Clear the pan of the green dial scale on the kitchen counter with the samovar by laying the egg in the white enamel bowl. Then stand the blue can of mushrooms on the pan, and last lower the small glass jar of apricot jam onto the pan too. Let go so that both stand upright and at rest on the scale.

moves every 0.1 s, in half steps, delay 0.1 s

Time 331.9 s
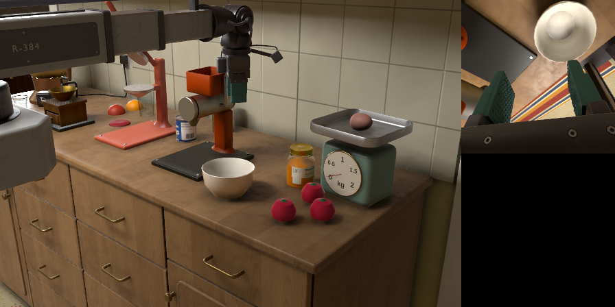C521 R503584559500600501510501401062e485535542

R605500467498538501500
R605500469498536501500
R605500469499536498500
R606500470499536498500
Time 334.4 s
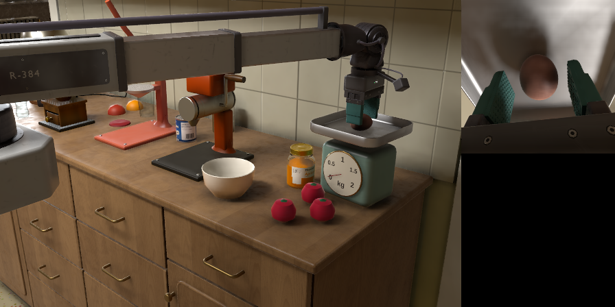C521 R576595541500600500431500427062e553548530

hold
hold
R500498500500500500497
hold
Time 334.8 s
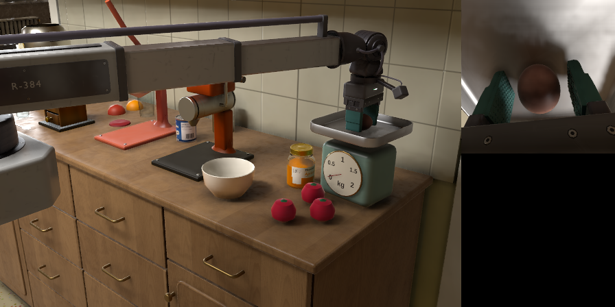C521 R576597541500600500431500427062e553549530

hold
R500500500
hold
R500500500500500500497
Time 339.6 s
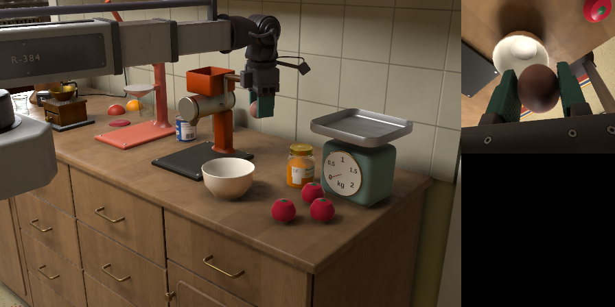C521 R511587538501600500535500406042e490539524

R426500519501462502500
R434500522500464500500
R444500527500470500500
R460500526500476500500
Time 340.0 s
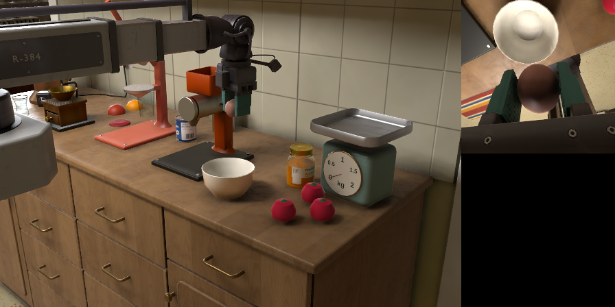C521 R498587543501600500557500418042e478539527

R478500522501484502500
R492500513500492500500
hold
R499500503500500500500
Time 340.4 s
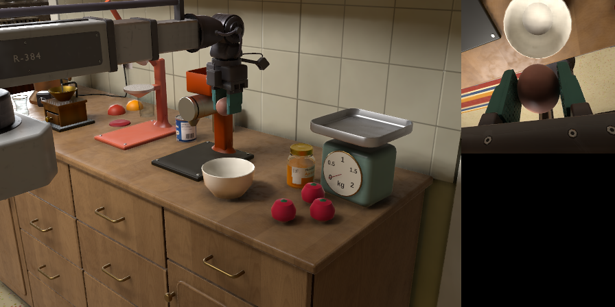C521 R495587546501600500563500422042e476539529

R500500500
hold
hold
R500508500e500510500
R500520500e500522500
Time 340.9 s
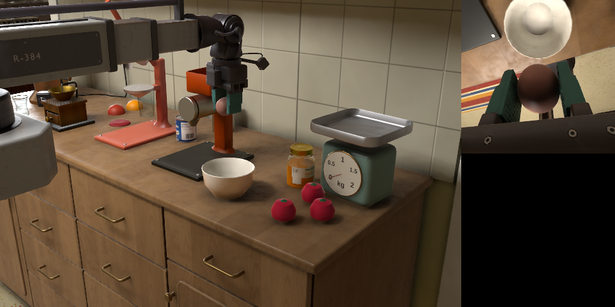C521 R495588546500600500563500422042e476539529

R500534500e500534500
R500544500e500542500
R500554500e500548500
R500562500e500548500
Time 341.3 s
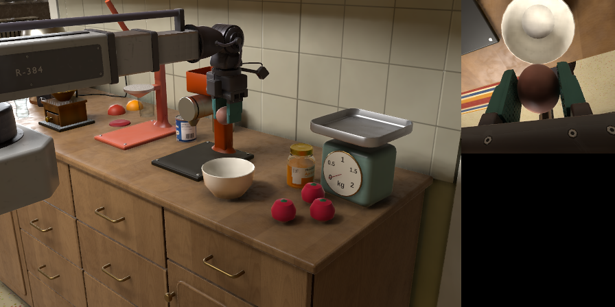C521 R495596546500600500563500422042e476547529

R500562500e500548500
R500560500e500548500
R500562500e500548500
R500560500e500548500
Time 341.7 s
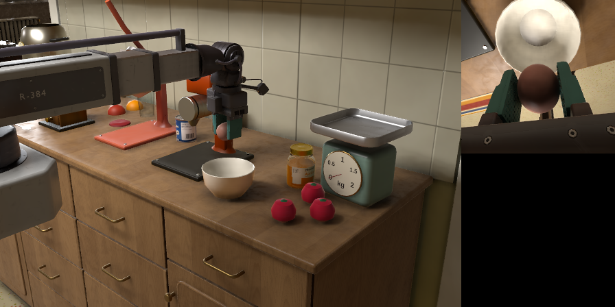C521 R495606546500600500563500422042e476557529

R500560500e500548500
R500562500e500548500
R500562500e500548500
R500562500e500548500
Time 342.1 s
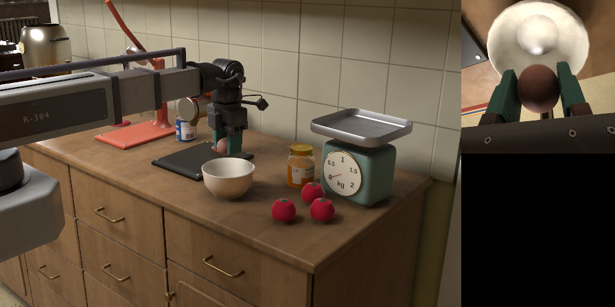C521 R495616546500600500563500422042e476567529

R500562500e500548500
R500562500e500548500
R500562500e500548500
R500560500e500548500
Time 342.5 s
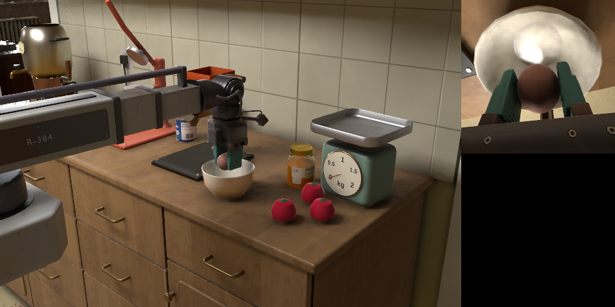C521 R495626546500600500563500422042e476577529

R500562500e500548500
R500560500e500548500
R500556500e500548500
R500546500e500546500
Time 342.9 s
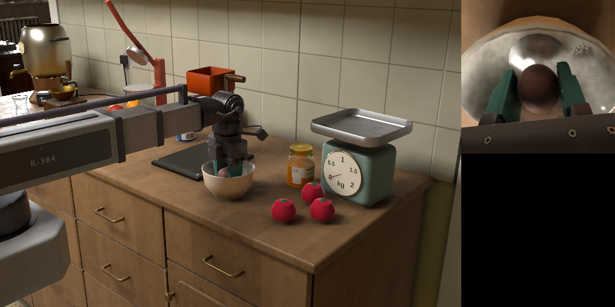C521 R495636546500600500563500422042e476587529

R500530500e500530500
hold
R500502500
hold
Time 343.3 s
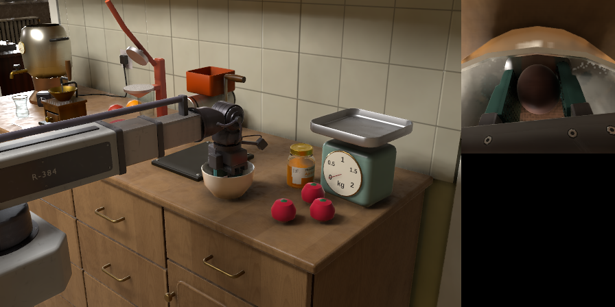C521 R495639546500600500563500422042e476591529

hold
R500502500500500500511
hold
hold
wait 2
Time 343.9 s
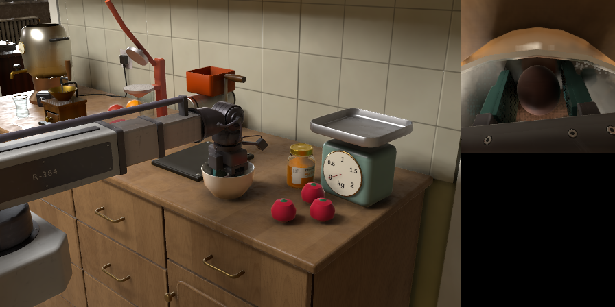C521 R495640546500600500563500422053e476591529

hold
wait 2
R500496500
R500486500e503486501
R500468500e503470501
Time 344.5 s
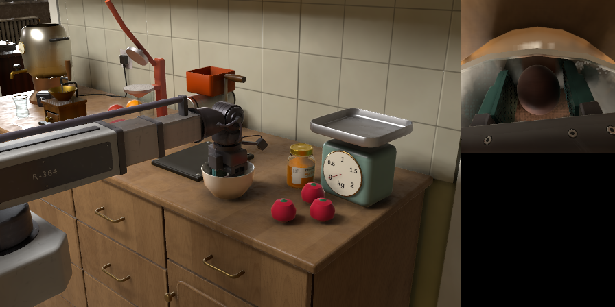C521 R495639546500600500563500422053e476590529

R500452500e503456501
R500440500e503450501
R500438500e501450502
R500438500e501452502
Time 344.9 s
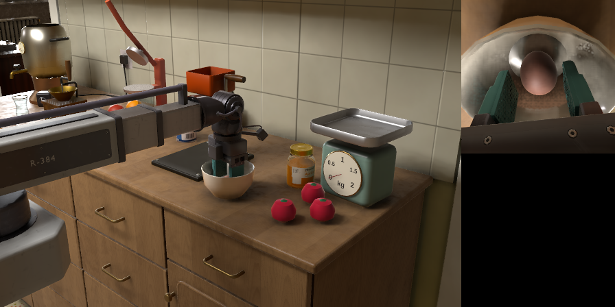C521 R495631546500600500563500422053e476581529

R500438500e501452502
R500444500e503452501
R500456500e503456501
hold
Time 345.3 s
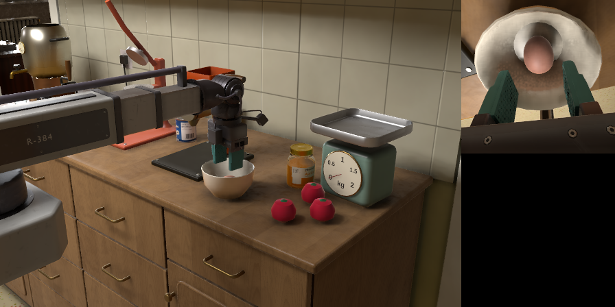C521 R495621546500600500563500422053e476571529

hold
hold
hold
hold
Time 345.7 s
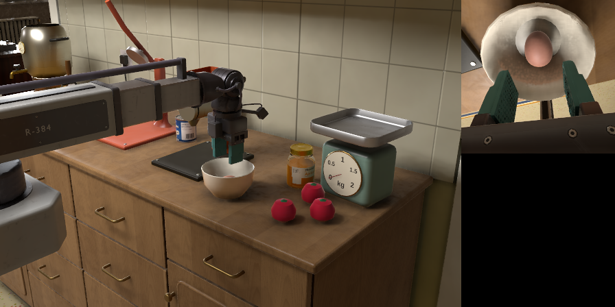C521 R495619546500600500563500422053e476570529

R484500514500496500540
R462500532500492500540
R436500549502488499540
R417500560504484499540
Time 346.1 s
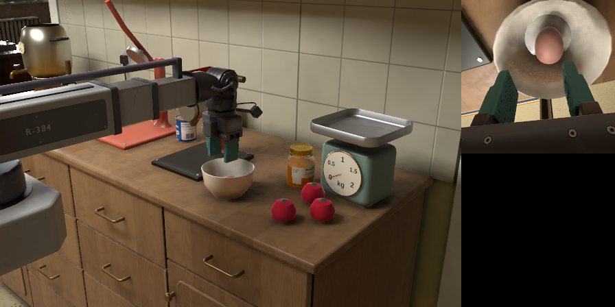C521 R488619551500600500566500425053e470570533

R406498566504482499540
R402500567502482499533
R403500569502482499500
R405500568504482499500
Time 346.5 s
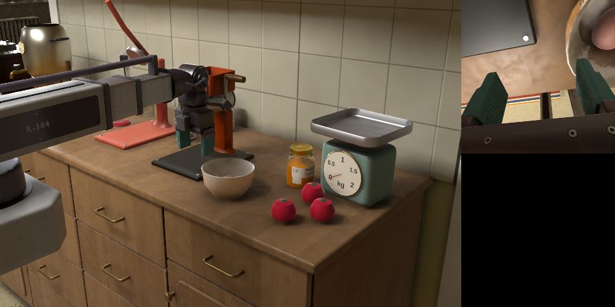C521 R469619564502600502575500434088e454570543

R408498571504482499500
R409500575504482499500
R413500580502482499500
R419500584502484499500
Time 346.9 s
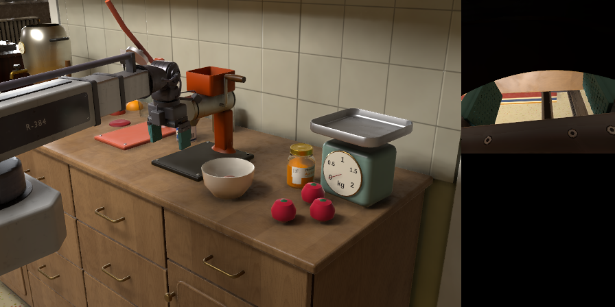C521 R451619579503600504582500443094e439570555

R428500594504484499500
R441500600504482501500
R459500605504482501500
R480498604502484499500
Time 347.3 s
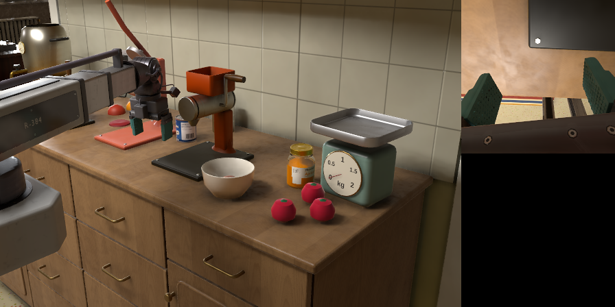C521 R440619595503600506588500452094e431570567

R504498598502486499500
R521500594504486499500
R538500588504486499500
R547500581504486499500
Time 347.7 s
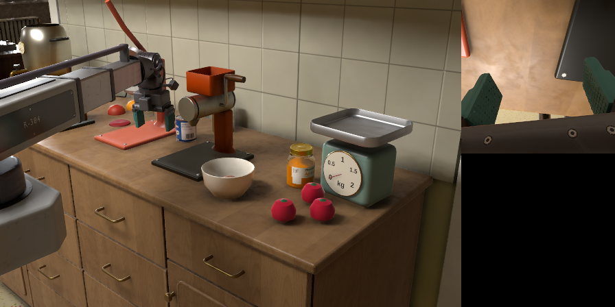C521 R442619617503600508593500462094e433570589

R552500573502486499500
R553500562502488499500
R543500547502492499500
R531498530502494499500
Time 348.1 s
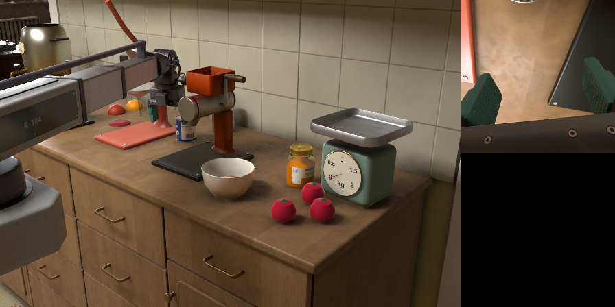C521 R452619629502600509595500470094e442570601

R515498514
hold
hold
hold
R500506500
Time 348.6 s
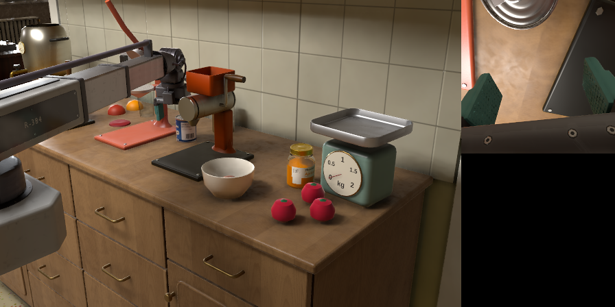C521 R454618631503600510596500471094e444570603

R500518500e500518500
R500536500e500534500
R500550500e500546500
R500556500e500550500
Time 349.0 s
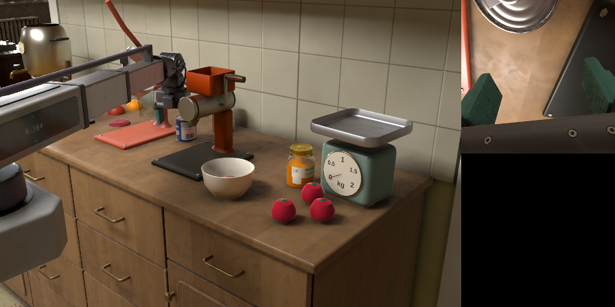C521 R454624631503600510596500471094e444576603

R500552500e500548500
R500542500e500542500
R500524500e500524500
hold
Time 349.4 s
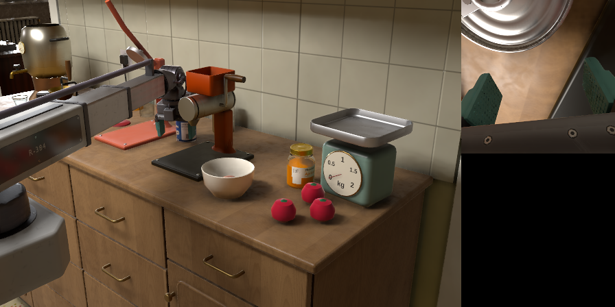C521 R454632631503600510596500471094e444583603

hold
R504500511
R507500527
R513500544
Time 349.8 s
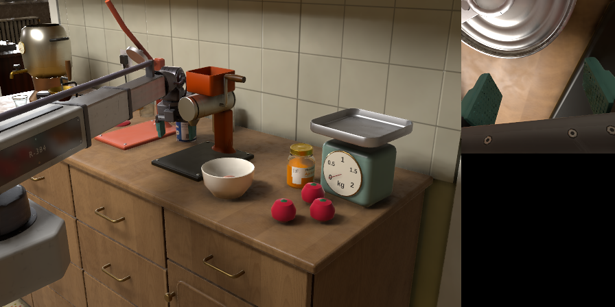C521 R454632632503600510596500471094e444584604

R516500554
R518500559
R518500559
R515500552
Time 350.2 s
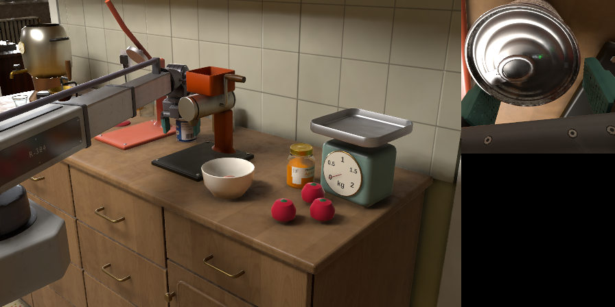C521 R458632645503600509596500471094e448584616

R512500542500500500482
R508500531
R507500521
R503500509
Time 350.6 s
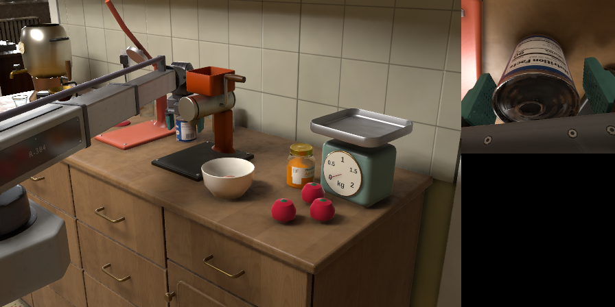C521 R460632651502600509596500471094e450584622

hold
R500500500502500499460
R500500500502500499460
R500500500500500500460
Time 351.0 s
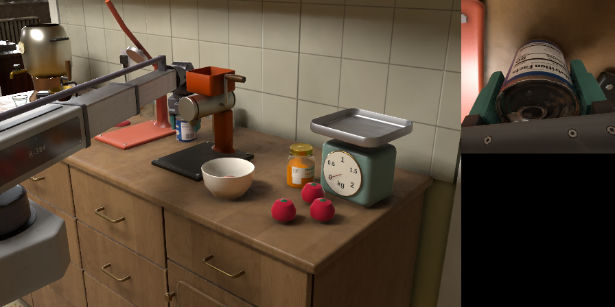C521 R460632652503599510596500471067e450584623

R500500500500500500490
R500500500500500500490
R500500500500500500490
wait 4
R500498500
R500492500e500492500
R499480498e500480500
